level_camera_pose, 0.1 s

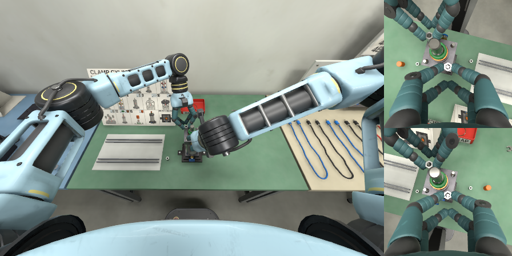R 29 429 244, -11 89 44, 97 0 25, 8, tips 19 -13 131, 19 12 130, -19 6 128, -19 -6 128. L -28 431 327, 11 89 -45, -97 0 -24, 9, tips 18 12 129, 19 -13 131, -19 -6 128, -19 6 128. Base. Head 0 54. Camera 620, 0 81 58, 100 0 0
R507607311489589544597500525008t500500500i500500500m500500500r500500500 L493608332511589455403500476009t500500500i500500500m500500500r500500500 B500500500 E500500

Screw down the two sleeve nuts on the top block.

R508607312479589540588500547015t500496500i500504500m500504500r500496500 L492608331521589460411500454015t500504500i500496500m500496500r500504500
